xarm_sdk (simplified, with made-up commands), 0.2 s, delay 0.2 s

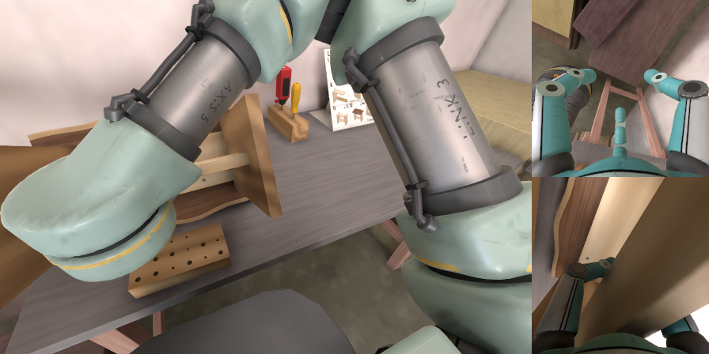R 446 41 1053, 86 2 -51, 51 0 86, 0, tips 0 -13 146, 5 -3 144, -4 -3 146. L 366 748 962, -2 2 -100, 59 81 0, 75, tips 0 45 146, 39 -23 146, -39 -23 146. Base. Head -22 41. Camera 107 -28 1292, 70 -29 -65, -38 -93 1
right.set_servo_cartesian([446.3, 41.5, 1053.4, 120.7, -0.3, 90.9])
right.set_gripper_position(0)
right.move_thumb(0.0, -12.6, 145.8)
right.move_index(5.3, -2.8, 143.9)
right.move_middle(-3.5, -2.6, 145.5)
left.set_servo_cartesian([366.4, 748.4, 961.6, 179.8, -1.6, 143.8])
left.set_gripper_position(446)
left.move_thumb(0.0, 44.9, 146.2)
left.move_index(39.2, -22.8, 146.2)
left.move_middle(-39.5, -22.7, 146.4)
base.move(0.0, 0.0, 0.0)
head.move(-22.1, 40.5)

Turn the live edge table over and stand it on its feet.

right.set_servo_cartesian([429.4, 39.8, 1054.1, 119.8, -0.1, 90.5])
right.set_gripper_position(302)
right.move_thumb(0.0, 21.6, 119.7)
right.move_index(-31.7, -17.7, 104.9)
right.move_middle(35.6, -20.3, 100.6)
left.set_servo_cartesian([364.8, 748.5, 962.3, 179.7, -1.5, 143.8])
left.set_gripper_position(445)
left.move_thumb(0.0, 45.1, 146.2)
left.move_index(39.1, -22.6, 146.2)
left.move_middle(-39.7, -23.0, 146.4)
